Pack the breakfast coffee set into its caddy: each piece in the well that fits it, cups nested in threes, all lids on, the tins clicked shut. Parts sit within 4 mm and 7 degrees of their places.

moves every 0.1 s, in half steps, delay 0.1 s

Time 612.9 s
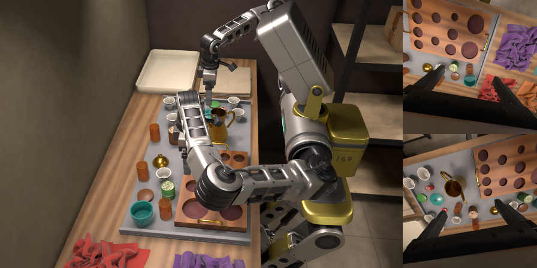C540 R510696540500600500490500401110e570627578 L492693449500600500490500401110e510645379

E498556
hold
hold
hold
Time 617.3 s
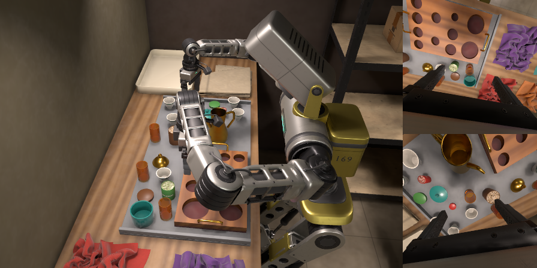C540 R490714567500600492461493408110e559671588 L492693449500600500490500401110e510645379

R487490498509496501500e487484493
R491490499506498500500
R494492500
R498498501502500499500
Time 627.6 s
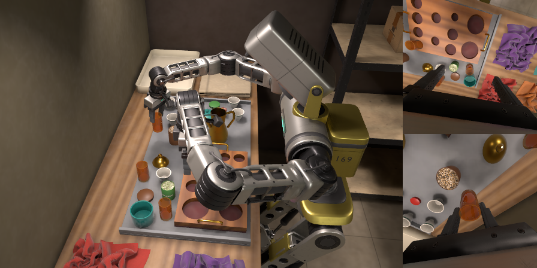C540 R456728548488599509441500419043e530673568 L492693449500600500490500401110e510645379

R587468452
R593486448
R595498447
R596504447
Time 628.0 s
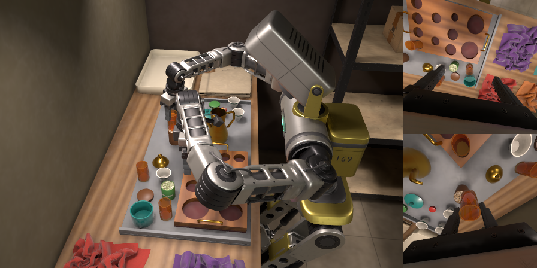C540 R474720537487599509441500419043e538669576 L492693449500600500490500401110e510645379

R596508445
R594508445
R593510448
R580524454
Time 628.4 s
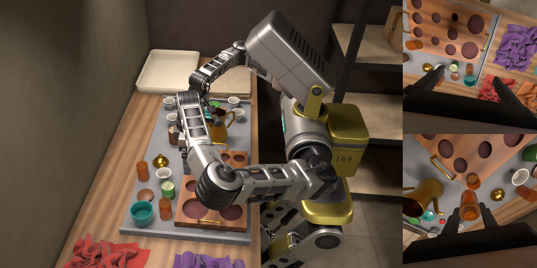C540 R495720525487599509441500419043e543670580 L492693449500600500490500401110e510645379

R564540463
R540560475e497522499
R519572488e496524495
R507560496
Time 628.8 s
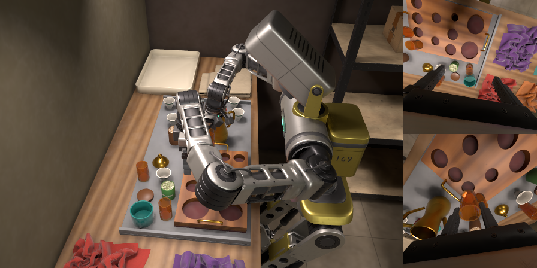C540 R509729518488599509441500419043e543674579 L492693449500600500490500401110e510645379

R501538497
R501516497
hold
R500500500
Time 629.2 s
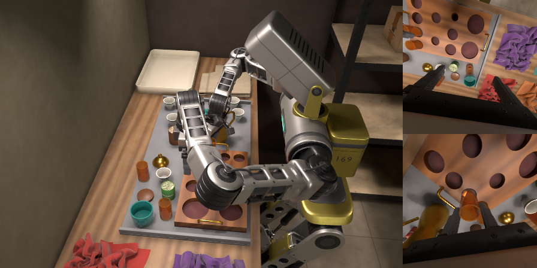C540 R510738517488599509441500419043e542678579 L492693449500600500490500401110e510645379

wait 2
R498500501
R498504501
R500516500
R500526500
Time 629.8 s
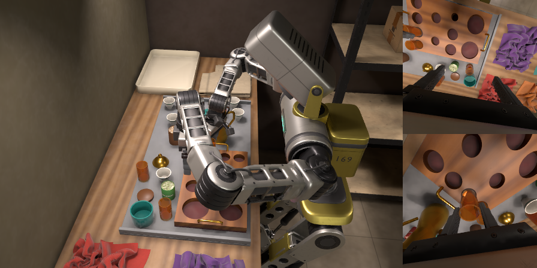C540 R510739517488599509441500419043e542678579 L492693449500600500490500401110e510645379

R500526500
R500522500
R500512500
hold
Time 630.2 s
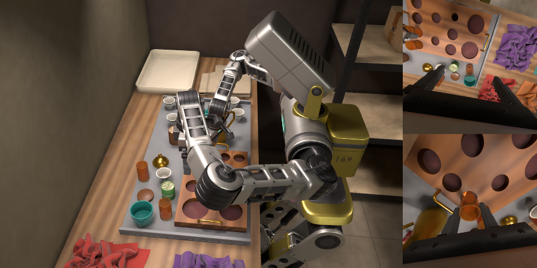C540 R510744517488599509441500419043e542680579 L492693449500600500490500401110e510645379

hold
hold
R500500500500500500510
hold
hold
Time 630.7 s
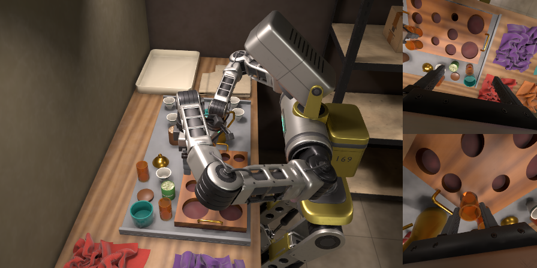C540 R510745517488599509441500419045e542681578 L492693449500600500490500401110e510645379

hold
R500490500
R498474501
R487458506
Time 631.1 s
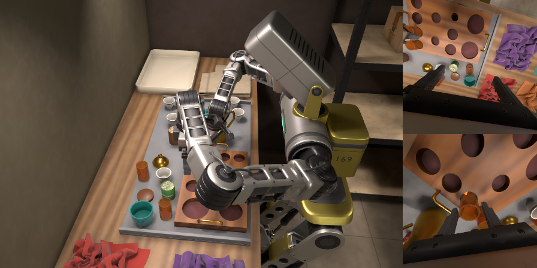C540 R510744517488599509441500419053e542680579 L492693449500600500490500401110e510645379

R471448513499500498500
R449460524497500497520
R429484535497500497500
R421502548497500497500
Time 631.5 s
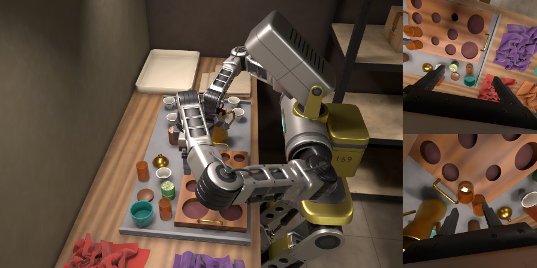C540 R503735520489599508441500419055e543676579 L492693449500600500490500401110e510645379

R419508557497500497500
R426510563497500497500
R431510568497500497500
R437510574499500496500
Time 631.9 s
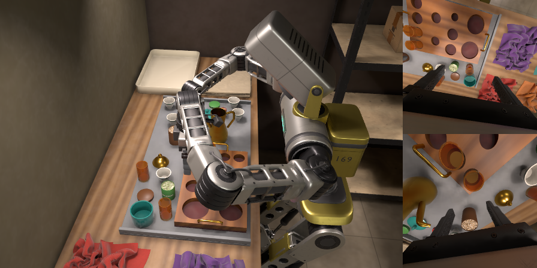C540 R486736532492600505441500419073e542676579 L492693449500600500490500401110e510645379

R446510580499500496500
R454510586496500495500
R462512592497500497500
R471516593497500497500
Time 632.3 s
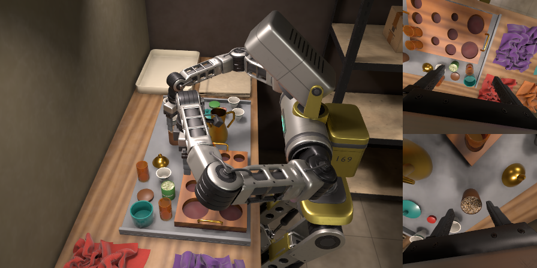C540 R474738550496600503441500419073e541677578 L492693449500600500490500401110e510645379

R477520593499500496500
R483522587499500496500
R490526576
R497526556500500500500
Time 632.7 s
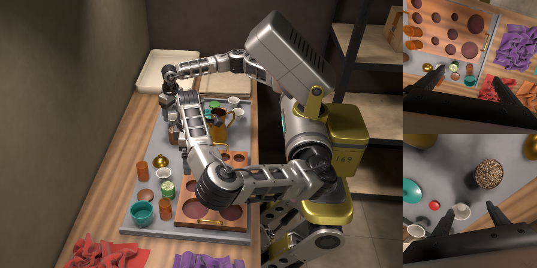C540 R468742570500600500441500419073e540678577 L492693449500600500490500401110e510645379

R499524530
R500518513500500500500
hold
hold
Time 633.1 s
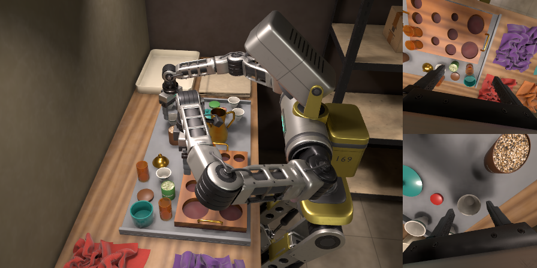C540 R468747578500600500441500419073e539681576 L492693449500600500490500401110e510645379

hold
hold
R500512500
R500524500
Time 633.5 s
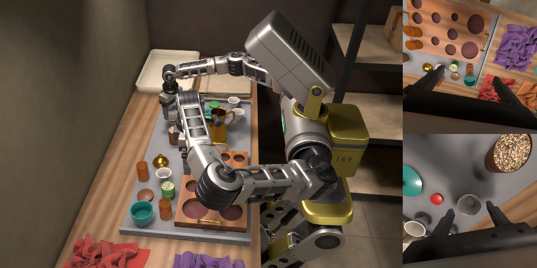C540 R468747578500600500441500419073e539681576 L492693449500600500490500401110e510645379

R502526499
R502520499
R500510500
hold
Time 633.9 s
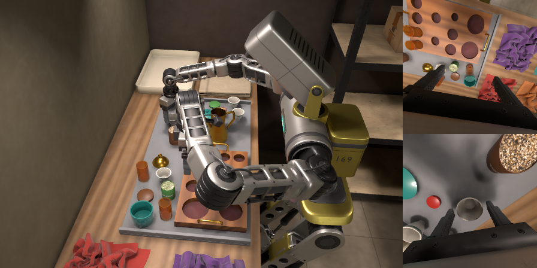C540 R468752578500600500441500419073e539683575 L492693449500600500490500401110e510645379

hold
R500500500500500500477
hold
hold
hold
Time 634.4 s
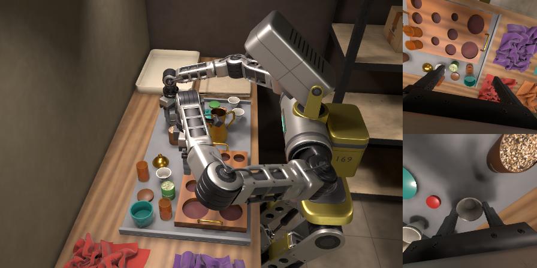C540 R468752578500600500441500419056e539683575 L492693449500600500490500401110e510645379

R500498500
R501480497
R502458493
R509434476e514464517
R520422456
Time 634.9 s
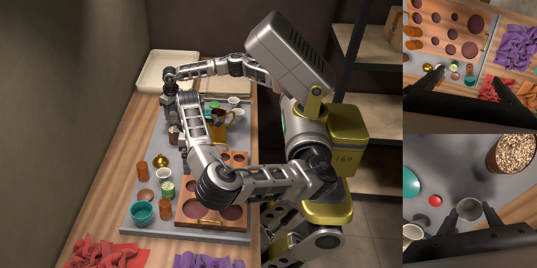C540 R468748577500600500441500419056e540681576 L492693449500600500490500401110e510645379

R528428437
R534442420
R537458411
R540470406
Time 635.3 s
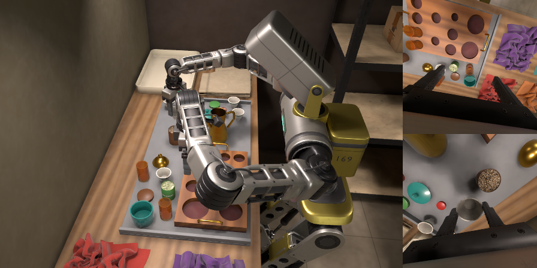C540 R474733564499600500441500419056e544674581 L492693449500600500490500401110e510645379

R541478403
R540484401
R542486401
R542488401
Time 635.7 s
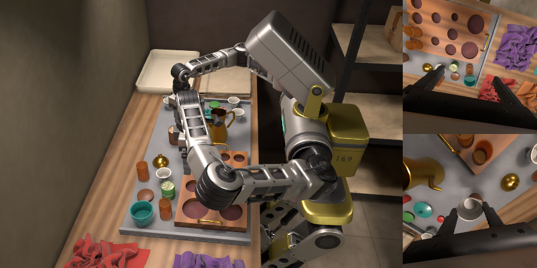C540 R483727543499600501441500419056e544673581 L492693449500600500490500401110e510645379

R542492401
R542496401e464492472
R540504401
R539514404
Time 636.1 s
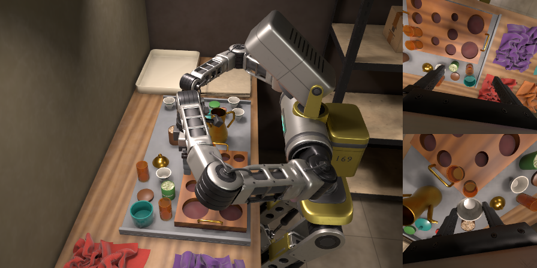C540 R492725521500600500441500419056e538672576 L492693449500600500490500401110e510645379

R538534408
R535552418
R526570442
R514578464
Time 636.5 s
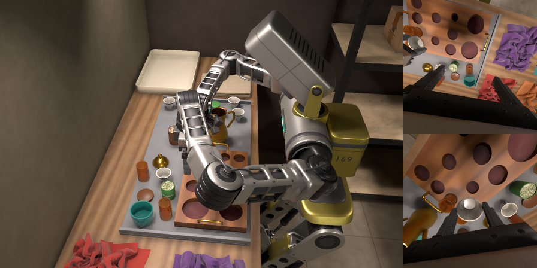C540 R501732501500600501441500419056e529676567 L492693449500600500490500401110e510645379

R505568484
R501552496
R500536500
R501524502
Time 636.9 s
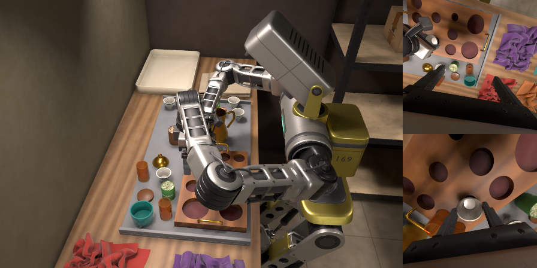C540 R502747496500600500441500419056e527683563 L492693449500600500490500401110e510645379

hold
R500502500
hold
hold
R500500500500500500511
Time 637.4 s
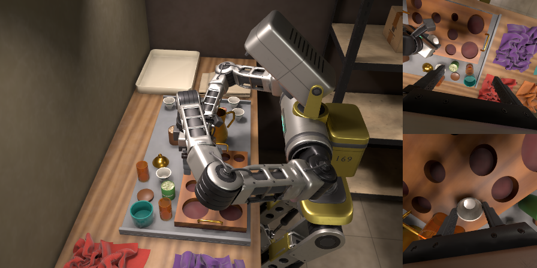C540 R502750496500600500441500419056e527685563 L492693449500600500490500401110e510645379

R500496500 L499498498
R501482502 L497490484
R497462505 L493482464
R487442519 L486488435
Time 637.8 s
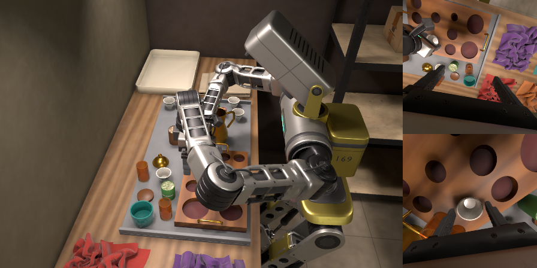C540 R503749496500600500441500419067e527684563 L492692447500600500490500401110e511645378

R477432539500500500506 L479498408
R465450561 L478506396
R455474577 L478512396
R449490585 L478516396
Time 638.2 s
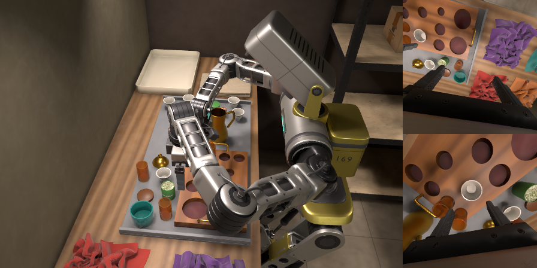C540 R498736504499600500441500419073e531678568 L488691429500600501490501401110e518649364

R449500590 L477520394
R450502589 L478522396e548522451
R450504587 L477526400
R448506588 L480528410
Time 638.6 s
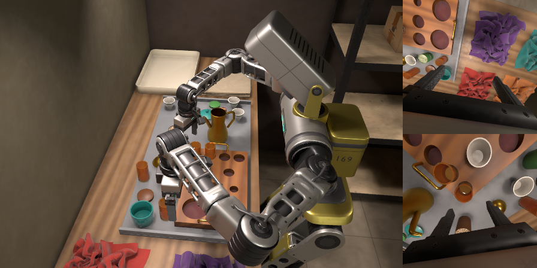C540 R487735524500600500441500419073e537676575 L483696406500600501490501401110e529655351

R449510585 L483532426
R457514576 L489532453
R465518563 L495526477
R477522541 L497514490
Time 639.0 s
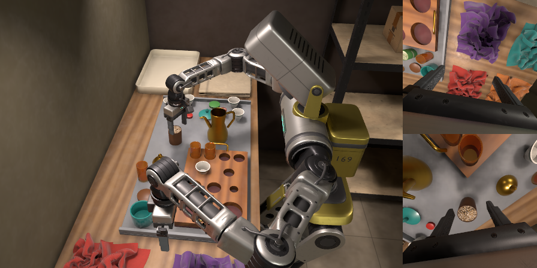C540 R476737542500600500441500419073e539677577 L480702390500600501490501401110e535660345

R487520519 L499504498
R494512508
hold
hold
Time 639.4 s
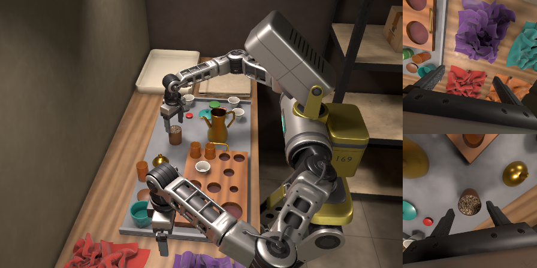C540 R472741548500600500441500419073e539678576 L479704388500600500490500401110e536661345

hold
R500510500
R500524500e497504497
R500534500e494504495
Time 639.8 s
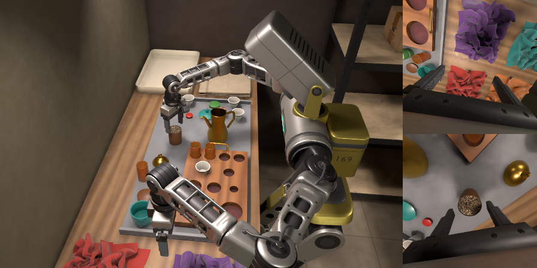C540 R472743548500600500441500419073e539678576 L479704389500600500490500401110e536661345

R500536500e494508495
R499530498e499516496
R500520500e497508497
R502510499e497500499
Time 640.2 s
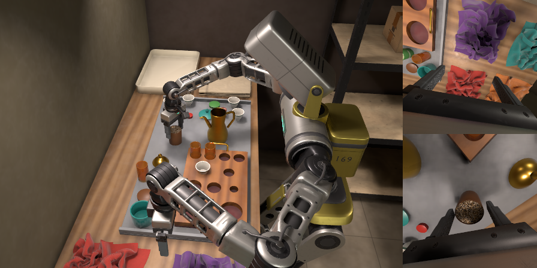C540 R472750548500600500441500419073e538680575 L479704389500600500490500401110e536661345

Re500502500
hold
R500500500500500500474
hold
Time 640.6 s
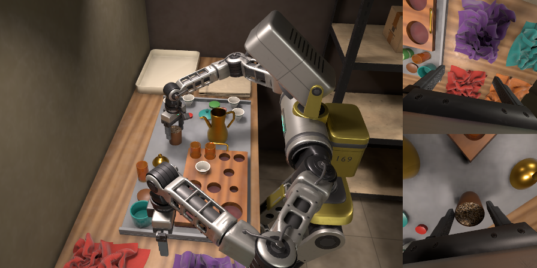C540 R472751548500600500441500419073e538681575 L479704389500600500490500401110e536661345

hold
hold
R500496500
R499482498
R497464490
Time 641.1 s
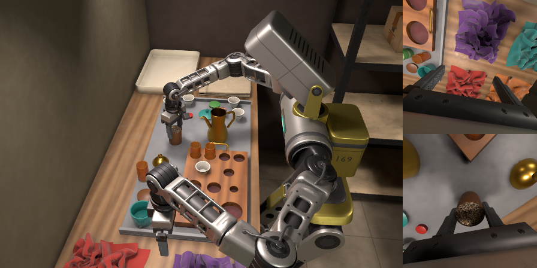C540 R472750548500600500441500419056e538681575 L479704389500600500490500401110e536661345

R492446469
R486438443
R484446423
R486460410
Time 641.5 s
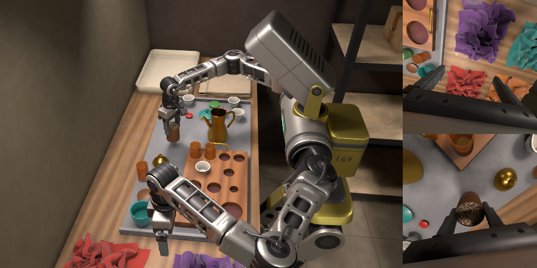C540 R470738539499600500441500419056e535677573 L479704389500600500490500401110e536661345

R493472404
R500482401
R509488401
R517492402
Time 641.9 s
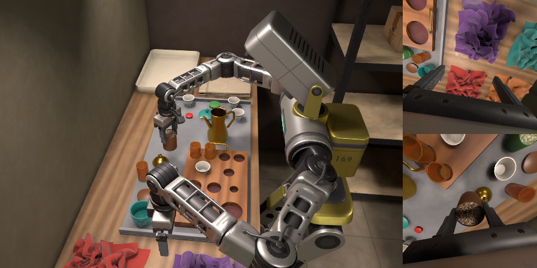C540 R469733518500600500441500419056e527675564 L479704389500600500490500401110e536661345

R529494405
R538498408
R545502410
R553506414
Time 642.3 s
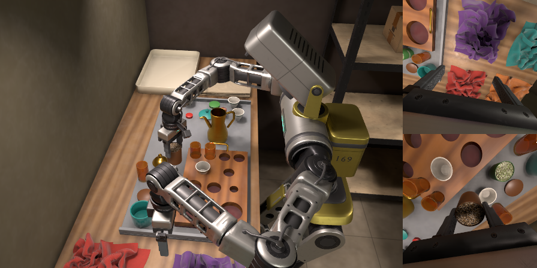C540 R476732497500600500441500419056e521675555 L479704389500600500490500401110e536661345

R559510421
R562516430
R555526443
R544534459
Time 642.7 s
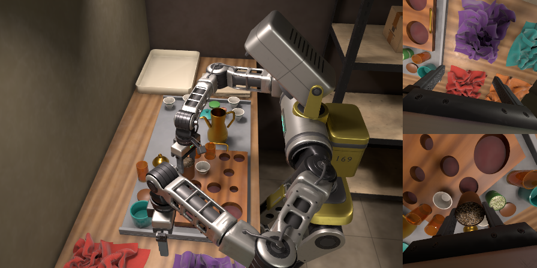C540 R489735480499600500441500419056e517677547 L479704389500600500490500401110e536661345

R526534477
R510528493
R500514500
hold
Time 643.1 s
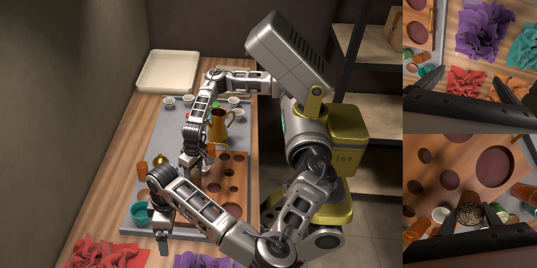C540 R494742476500600500441500419056e516681544 L479704389500600500490500401110e536661345

R500500500
hold
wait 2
R498514501
R498528501
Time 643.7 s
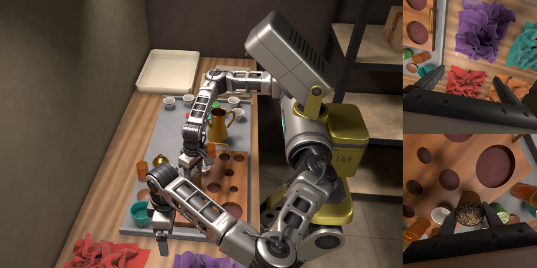C540 R494742476500600500441500419056e517682544 L479704389500600500490500401110e536661345

R500528500
R500522500
R501514502
hold
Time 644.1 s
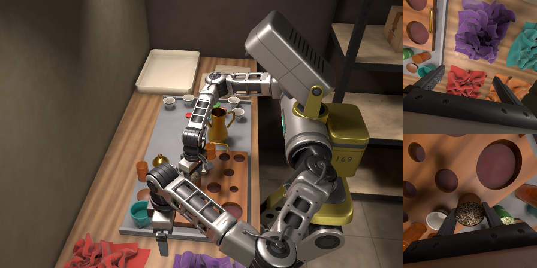C540 R494748476500600500441500419056e517684543 L479704389500600500490500401110e536661345

hold
hold
R500500500500500500511
hold
hold
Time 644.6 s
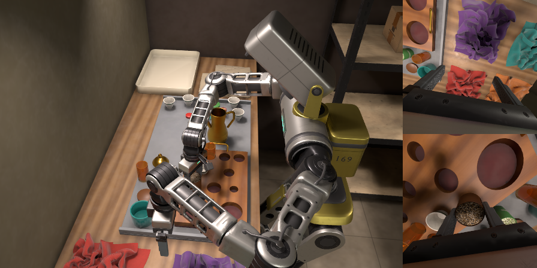C540 R494749476500600500441500419068e517685544 L479704389500600500490500401110e536661345

hold
R500490500
R499474498
R495454497
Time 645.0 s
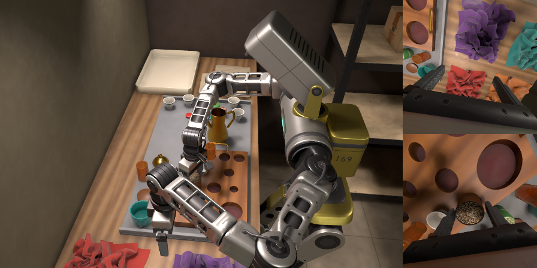C540 R494747476500600500441500419067e517684544 L479704389500600500490500401110e536661345

R489436497
R477438495
R464460492
R448490487
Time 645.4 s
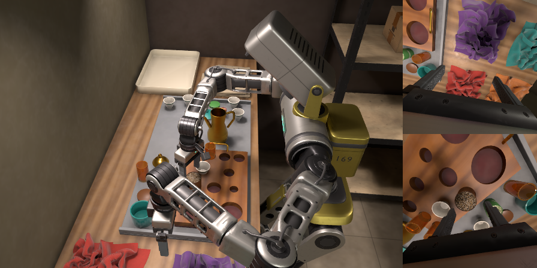C540 R490735475500600500441500419067e516678543 L479704389500600500490500401110e536661345

R433518481
R431536480
R436538482
R452532488
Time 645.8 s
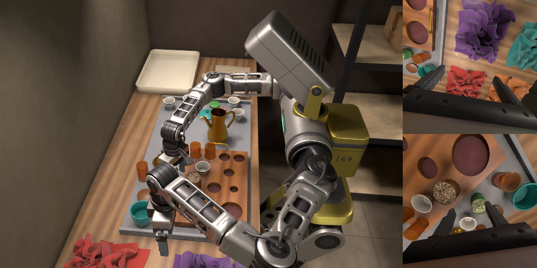C540 R476739471500600500441500419067e513679534 L479704389500600500490500401110e536661345

R471526494
R487518498
hold
hold
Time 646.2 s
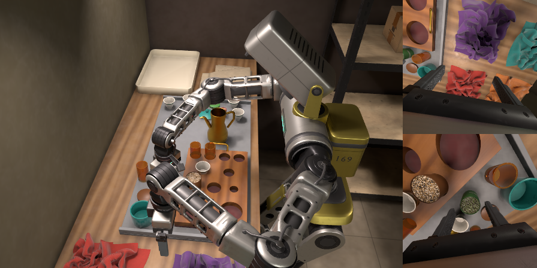C540 R470744470500600500441500419067e513681528 L479704389500600500490500401110e536661345

R500500500
hold
R500506500
R500518500
R500530500
